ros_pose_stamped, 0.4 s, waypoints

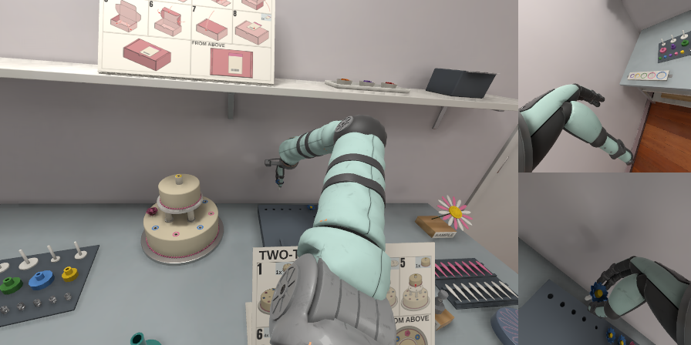R 271 -802 178, 0 0 -100, 42 -91 0, 30, tips 12 17 104, 21 59 105, 5 60 105. L 408 364 506, 0 0 -100, -100 0 0, 81, tips 13 10 103, 18 -89 104, 3 -90 105. Base. Head -66 27. Camera 76 -85 615, 32 -81 -48, -91 -41 8
right_pose: {position: {x: 0.2711, y: -0.8016, z: 0.1784}, orientation: {x: 0.977, y: 0.213, z: -0.001, w: 0.001}}
right_gripper: {position: 0.0295}
right_thumb: {thumb_x: 0.0124, thumb_y: 0.0174, thumb_z: 0.1043}
right_index: {index_x: 0.0206, index_y: 0.0592, index_z: 0.1051}
right_middle: {middle_x: 0.0054, middle_y: 0.0598, middle_z: 0.1049}
left_pose: {position: {x: 0.4083, y: 0.3640, z: 0.5063}, orientation: {x: -0.707, y: 0.707, z: 0.000, w: 0.002}}
left_gripper: {position: 0.0806}
left_thumb: {thumb_x: 0.0127, thumb_y: 0.0103, thumb_z: 0.1033}
left_index: {index_x: 0.0178, index_y: -0.0891, index_z: 0.1043}
left_middle: {middle_x: 0.0034, middle_y: -0.0895, middle_z: 0.1052}
base: {forward: 0.0000, left: 0.0000, turn_left: 0.000}
head: {pan: -1.149, tilt: 0.468}

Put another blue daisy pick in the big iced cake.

right_pose: {position: {x: 0.3762, y: -0.7341, z: 0.1795}, orientation: {x: 0.908, y: 0.420, z: 0.001, w: 0.001}}
right_gripper: {position: 0.0145}
right_thumb: {thumb_x: 0.0126, thumb_y: 0.0203, thumb_z: 0.1039}
right_index: {index_x: 0.0203, index_y: 0.0575, index_z: 0.1048}
right_middle: {middle_x: 0.0054, middle_y: 0.0591, middle_z: 0.1046}
base: {forward: -0.0001, left: 0.0000, turn_left: 0.000}
head: {pan: -1.148, tilt: 0.468}
